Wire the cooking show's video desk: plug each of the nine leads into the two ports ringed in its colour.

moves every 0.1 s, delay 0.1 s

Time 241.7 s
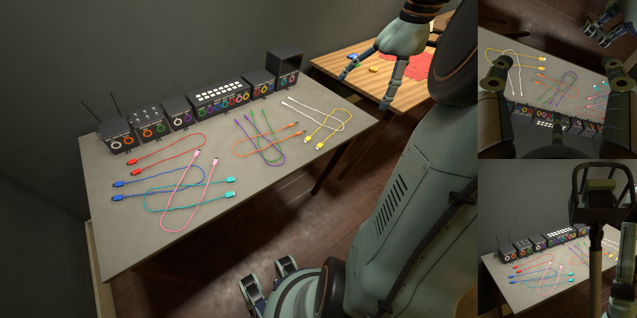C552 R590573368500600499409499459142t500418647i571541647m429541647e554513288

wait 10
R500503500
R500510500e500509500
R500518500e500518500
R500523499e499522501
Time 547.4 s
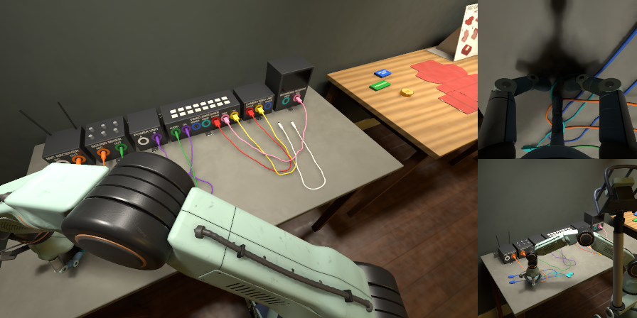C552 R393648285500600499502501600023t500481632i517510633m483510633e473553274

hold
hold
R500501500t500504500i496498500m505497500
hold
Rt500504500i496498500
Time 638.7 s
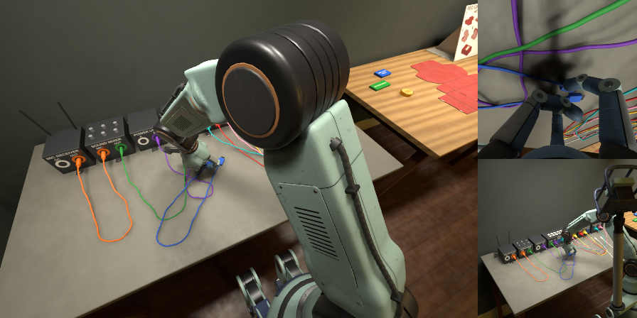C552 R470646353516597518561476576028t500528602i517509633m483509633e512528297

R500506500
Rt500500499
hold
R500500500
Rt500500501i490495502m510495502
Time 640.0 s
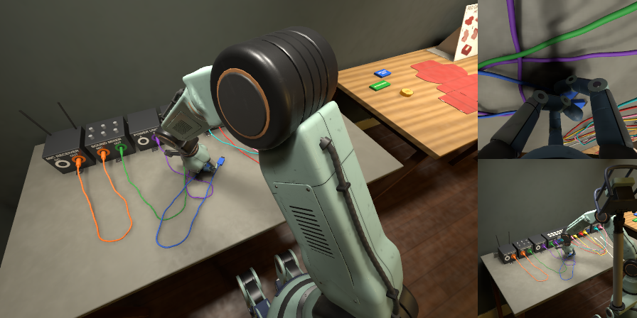C552 R470649353516597518560476576013t500528602i508499629m492499630e510530298

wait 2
R500496500
R500490500
R500478500
R500469501500499500500
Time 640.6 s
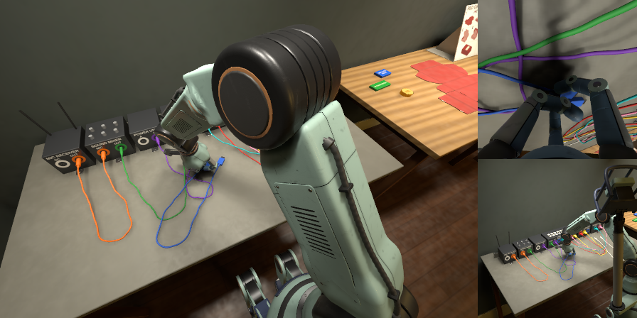C552 R470647353516597518560476576013t500528602i508499630m492499630e511529298

R500465504501495500500
R500468508502488499500
R499481513502480499500
R499494518503474499500
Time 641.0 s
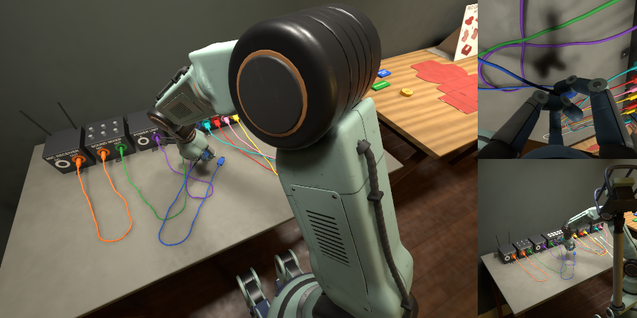C552 R470633355514597521553475581013t500528602i508499630m492499630e516524293

R499500521504469499500
R499501522505467500500
R499501523506466501500
R499501523505466501500
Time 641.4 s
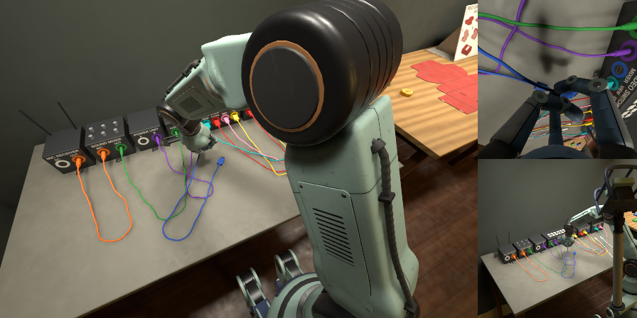C552 R469631364503595530513470594013t500528602i508499630m492499630e518523293

R499502522505468501500
R498505523504473502500
R494512526502482501500
R491518528501491500500
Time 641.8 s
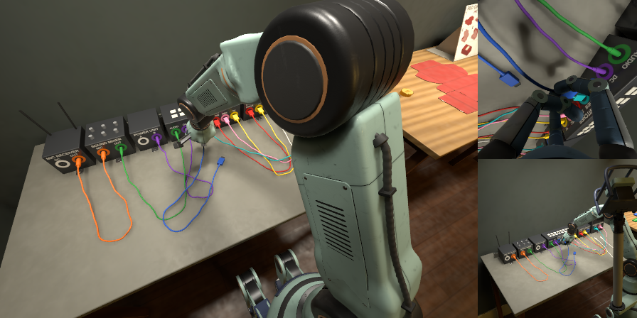C552 R468633374485593534471463588013t500528602i508499630m492499630e521524297

R491516523
R494509515
R497504507
hold
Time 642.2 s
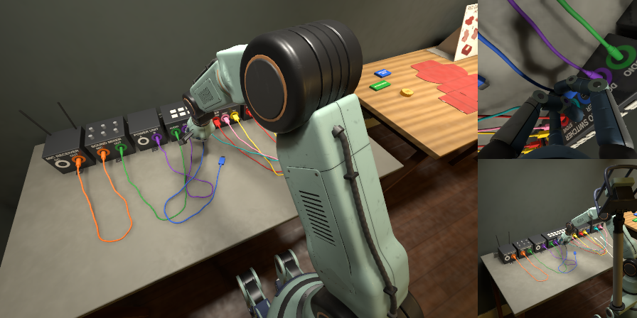C552 R464639384483593533464463586013t500528602i508499630m492499630e517531305

hold
hold
R497498502501500500500
R495497505
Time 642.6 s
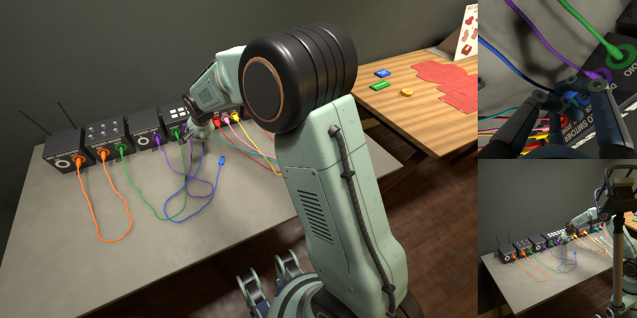C552 R464639385483593533464462585013t500528602i508499630m492499630e517531305

R494497506501500499500
R495498505501500499500
R497500505
R500502505
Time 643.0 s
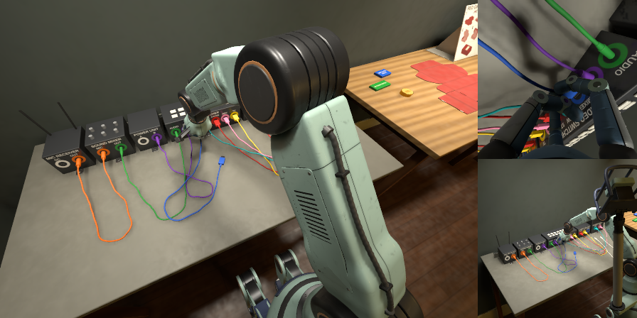C552 R462638387484592535463462585013t500528602i508499630m492499630e516533306

R502503505
R501502505
R499501505
R497499505
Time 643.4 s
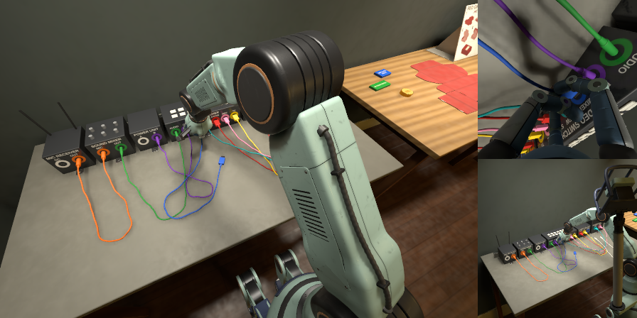C552 R462639389484592535463462585013t500528602i508498629m492499629e515534307

R496499507501500500500
R495500509
R494500510
R494501511
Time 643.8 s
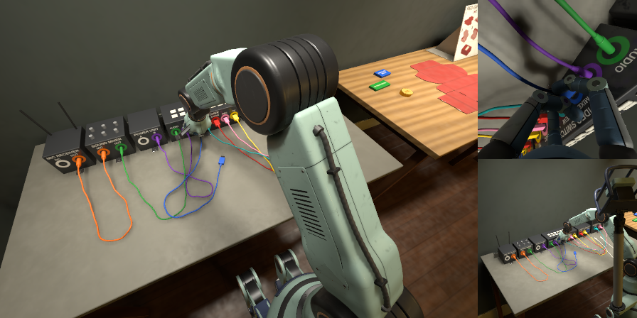C552 R461639391484592535463461584015t500528602i508495627m492495627e514535309

R494501512
R494501513
R497501508m514505494
R500502500
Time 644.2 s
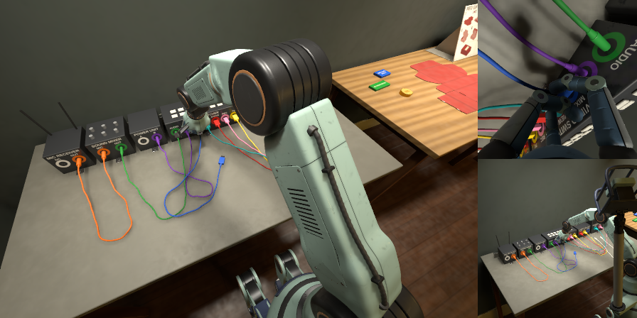C552 R460639394484592536463461584018t500528602i508491625m492492625e513537310

R501501496t500500501
R503501494
R502501496
R501501498
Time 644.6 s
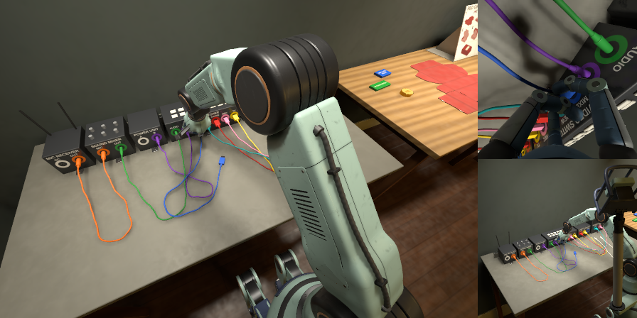C552 R461639391484592536463461584014t500528602i507497628m491498629e515535308

hold
hold
Rt500489512i502505504m498505504
R500500501t500463527i513512504m489511504
Rt500458527i515513504m488513504
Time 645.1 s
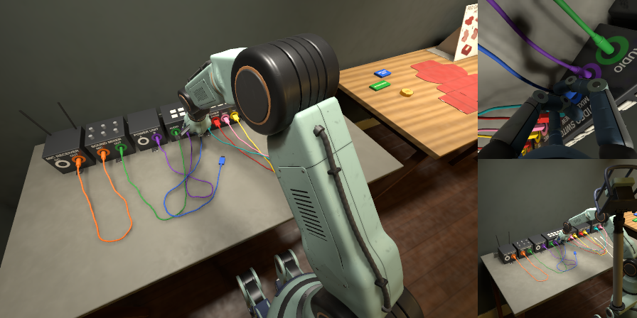C552 R461639391484592536463461584013t500527605i507499629m491499629e515535308

R499500502i514514503m488513503
R500499500t500475509i509512502m492512503
R502499496t500480507i500503500m499506501
R504492491t500481507i496498500m503499500
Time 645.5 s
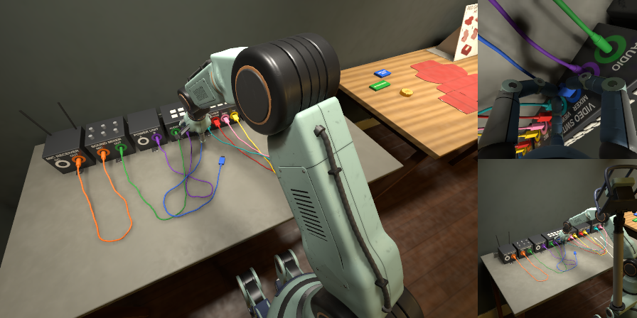C552 R461638391484592536463461584024t500489628i522513633m479512633e515535308

R505484489t500485505i494496499m505496499
R506476487499502500500t500492503
R507472489498505499500t500505499i498498499
R507479499497511499500t500510498
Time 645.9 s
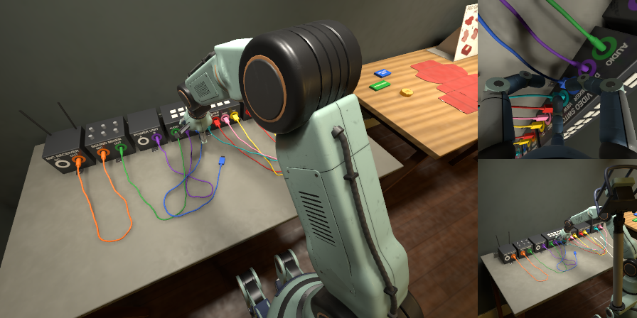C552 R463631386484592535464461585031t500470635i518511633m482511633e518529303

R506490508495516498500t500510498
R508497503494518498500
R513499491495516499500
R519499475496514499500
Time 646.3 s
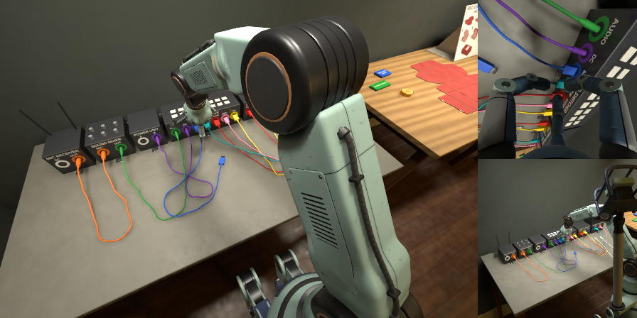C553 R467626386493595531482468593023t500480633i517510632m483510633e518529302

R524501463496513499500
R528505456496512500500
R530510455496511500500
R528518461497507500500
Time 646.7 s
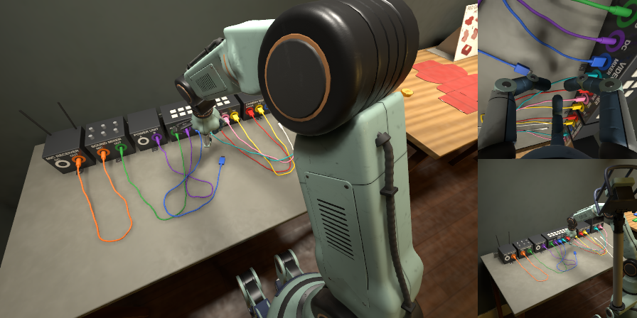C552 R477626372500596527501473596023t500480633i517510632m483510633e523522295

R524524469498504499500
R517521479
R510513488
R505506495
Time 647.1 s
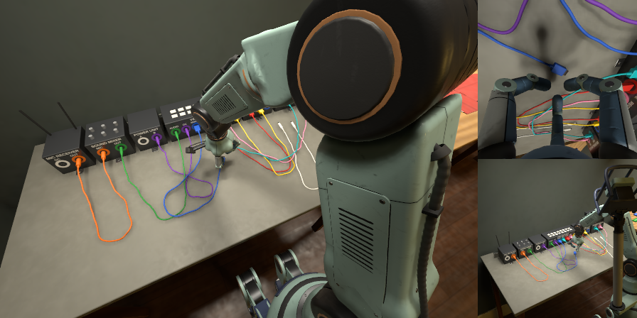C552 R487635358502597524509475597023t500480633i517510632m483510633e527518289

hold
hold
hold
hold
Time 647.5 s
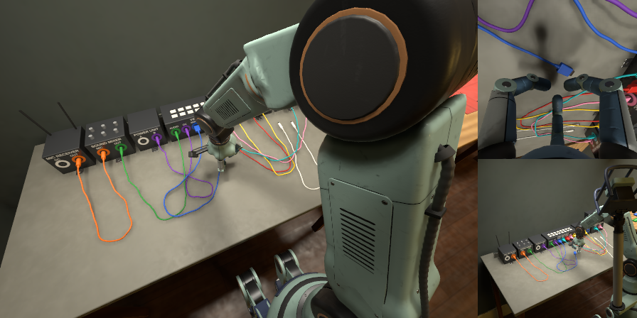C552 R489636357502597524509476597023t500480633i517510632m483510633e527518289

Rt500514505
Rt500519499
Rt500524489
Rt500526481
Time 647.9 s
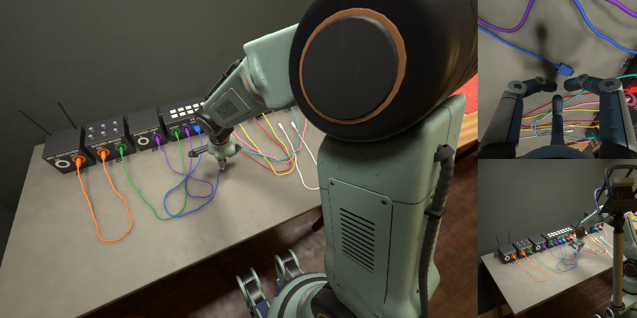C552 R489636357502597524509476597013t500494635i517510632m483510633e527518289

Rt500524479
Rt500520479
Rt500514483
hold
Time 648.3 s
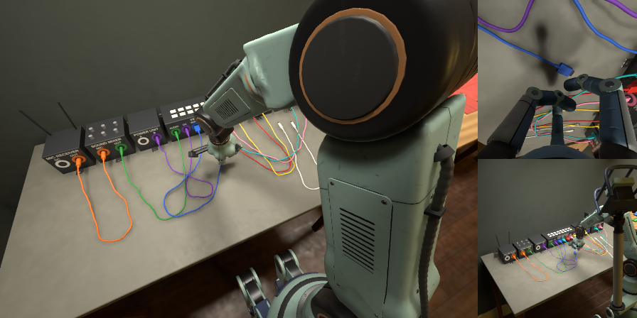C552 R489636357503597524509476597025t500523610i517510632m483510633e527518289

hold
R496507499500501500500
R493515498500502501500
R490524497499503501500
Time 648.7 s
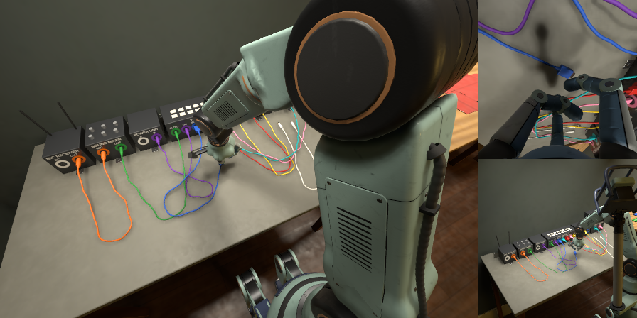C552 R487638356503597524510476597029t500528602i517510632m483510633e527518290

R490528497499503500500
R493523498
R498514499
R500506499
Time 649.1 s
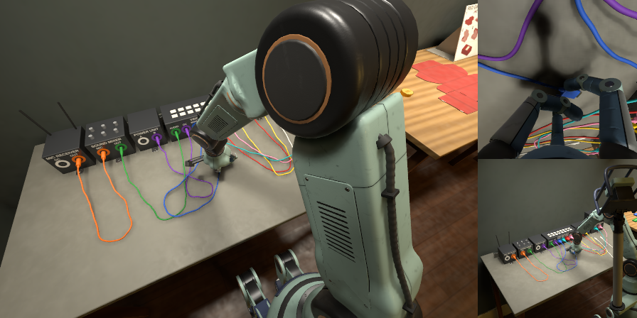C552 R484649355503597523513477596029t500528602i517510632m483510633e521523295

R501502500
Rt500500499
R500500500
Ri490495502m509494502
Rt500500501i489494500
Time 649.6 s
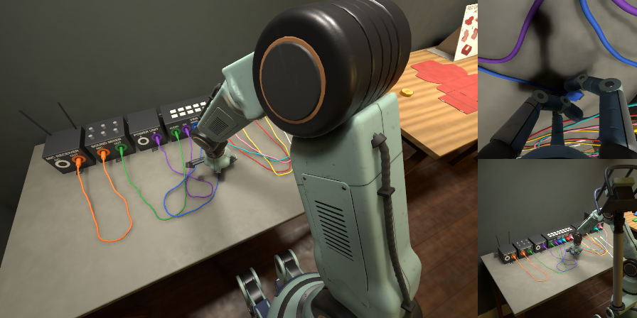C552 R484650355503597523513477596028t500528602i517510632m484510632e521524296

Ri487492495m510494502
Ri486491489m515491489
Ri485491485m515491485
Rm514492486
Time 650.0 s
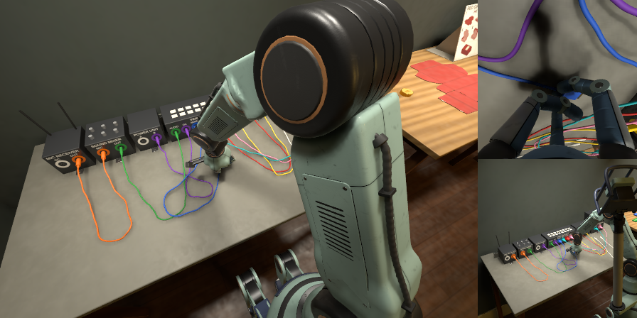C552 R484649355503597523513477596014t500528603i509501632m492502632e521523296

Ri485497488m514496489
Rt500500499i486500490m513499491
Ri486500491m513500492
hold
hold
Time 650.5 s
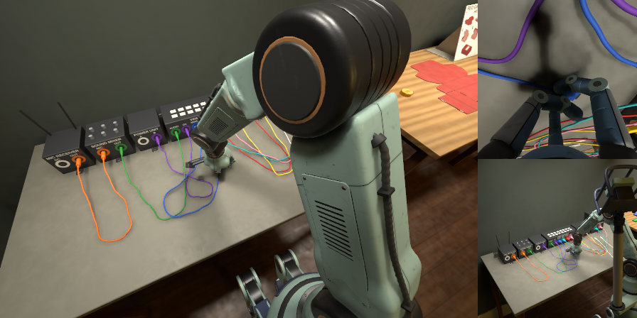C552 R484650355503597523513477596014t500528602i508498629m492498630e521523296

R500496500
R500489500
R500477500
R500466501
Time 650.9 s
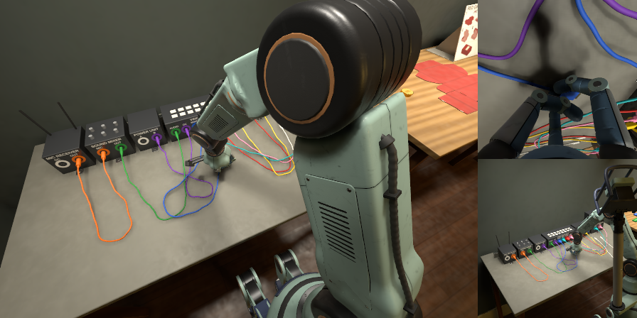C552 R484646355503597523513477596014t500528602i508498629m492499630e522523295

R503461503
R508460506500499500500
R517468514500496499500
R527479523500493499500
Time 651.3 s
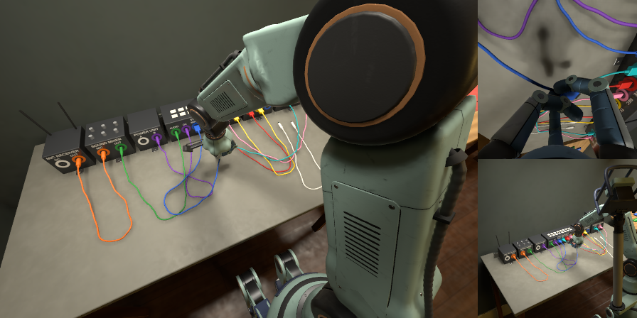C552 R487629357502597523511476597013t500528602i508498629m492499630e528517288

R535490532501491499500
R541498536501490499500
R544501539501489499500
R546501540501489499500
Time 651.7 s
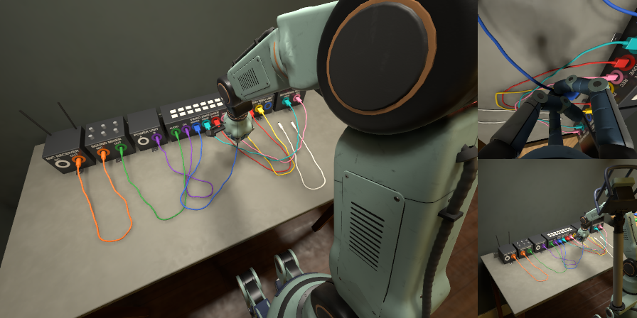C552 R503626372500597524497476597014t500528602i508498629m492499630e533516289

R547500541501489498500
R547500541501488498500
R547500541502488499500
R546501540502488499500
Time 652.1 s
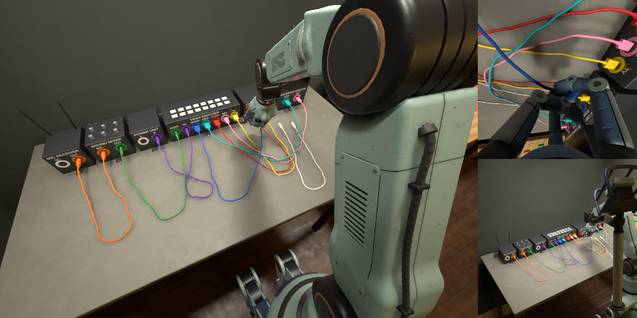C552 R523626390497597524481475595013t500528602i508498629m492499630e537520298

R542501537502489499500
R536502534502491499500
R526509531501493499500
R515518528501495499500
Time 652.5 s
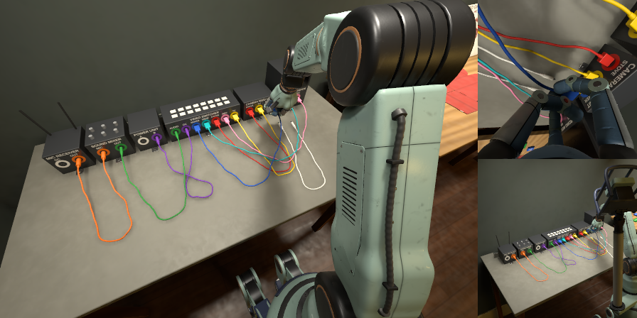C552 R540627405493596526466474590014t500528602i508498629m492499630e543527309

R504526525501497499500
R495528520
R493520515
R494511512
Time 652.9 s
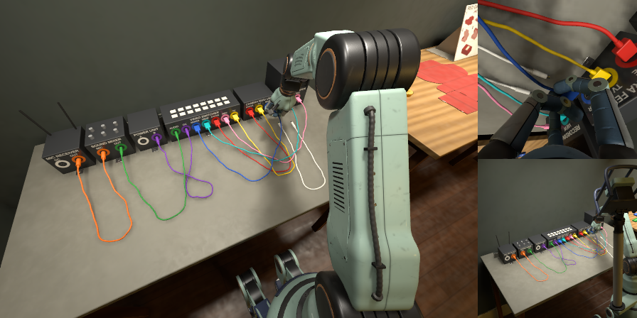C552 R541638416493596525463474589014t500528602i508498629m492499630e544539322

R497505507
hold
hold
hold
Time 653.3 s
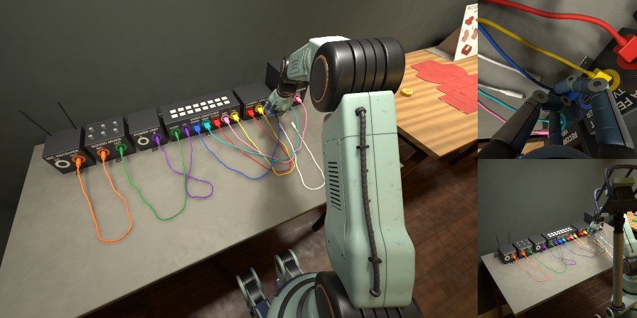C552 R540640418493596526463474589013t500528602i508498629m492499630e544541323

hold
R498498502499499502500
R496496505498499504500
R495495506497499504500
R496496506497498504500
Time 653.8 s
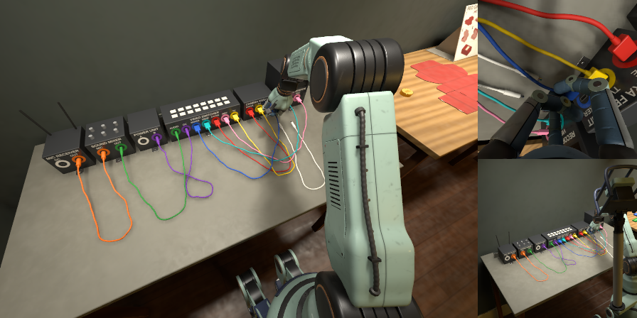C552 R539639419490596524463474589014t500528602i508498629m492499630e545542324

R498499506
R501503505
R501504504
R501503505
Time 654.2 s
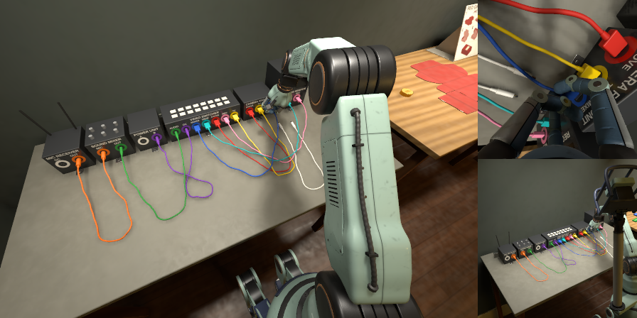C552 R538638421486597522462475589013t500528602i508498629m492499630e545545327

R499501505
R497499505501500500500
R495499506506500503500
R495500508511500505500
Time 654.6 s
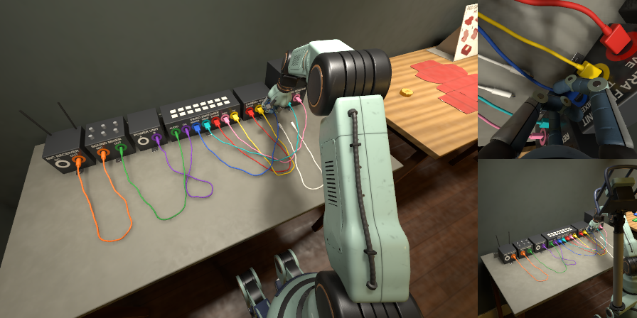C552 R538639423486596523462473589014t500528602i508496628m492497629e546545327

R496500510509500504500
R495500511505500502500
R494501512503500501500t500500501
R494501512
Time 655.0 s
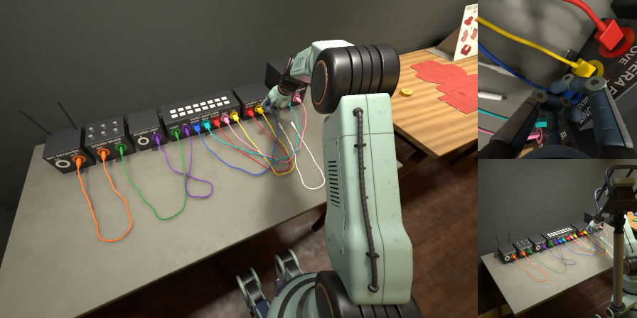C552 R537639426481593532464463585018t500528602i508492626m492492627e546544326

R496500507
R500500500t500500499
R502500496
R502500494i486505493
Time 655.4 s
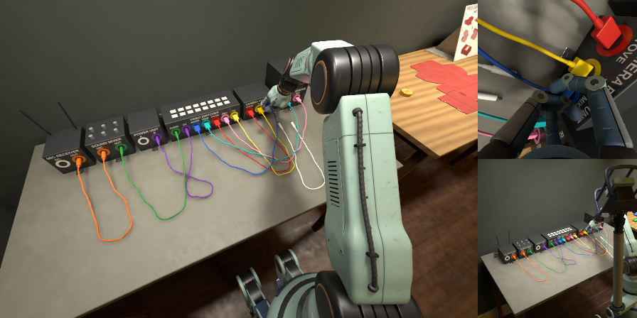C552 R537639426481592534464461585017t500528603i508492626m492493627e546544326

R501500495
R501500498
hold
hold
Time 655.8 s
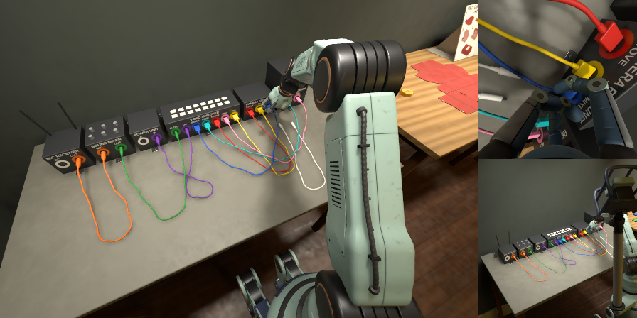C552 R537639424481592534464461585014t500528601i508497629m492498630e546542324

R500500500t500489514i503506504m498505503
R499500501t500463529i512512504m489511504
Rt500458528i514514504m487513504
R499500501i513514503m488513503
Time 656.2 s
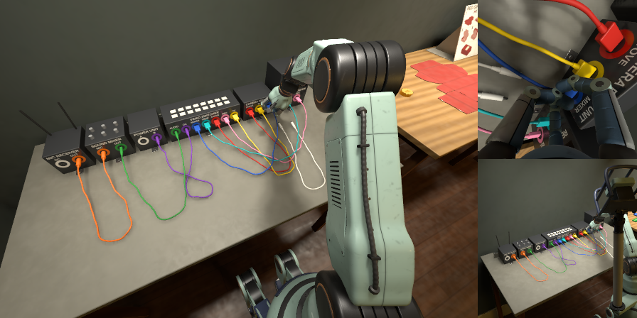C552 R537639424481592534464461585007t500509621i513502631m488502631e546542325

R500499499t500474509i508512502m491512502
R502499496t500480506i499503500m499506500
R504492491t500482506i496498499m503499499
R506484487t500486505i495496499m505496499
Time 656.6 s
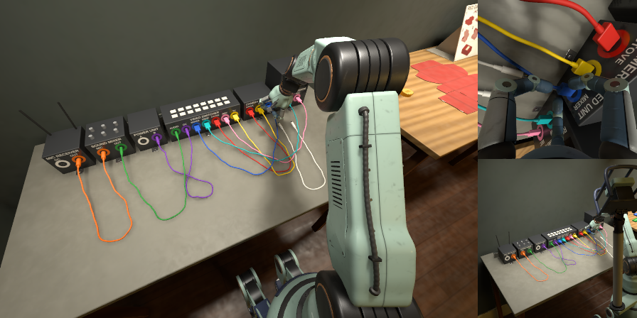C552 R538637423481592534464461585031t500480631i521514633m479514633e546541324

R508474481500501500500t500493503
R510471474499503499500t500505500i498498500
R512477466498506499500t500510498
R515486459497509499500
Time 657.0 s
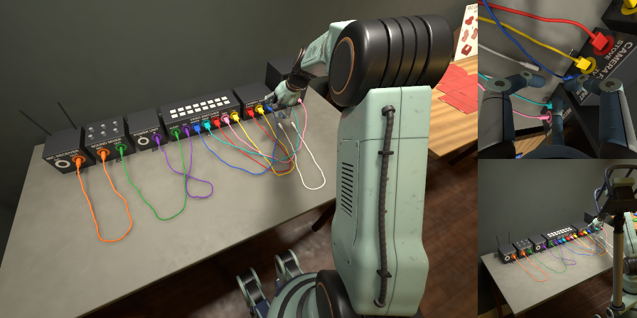C552 R542627414482592534466462586028t500473635i517510633m483510632e547532315

R518491450496513499500
R519492445495515498500t500502499
R519493442494517498500
R518495443493519499500
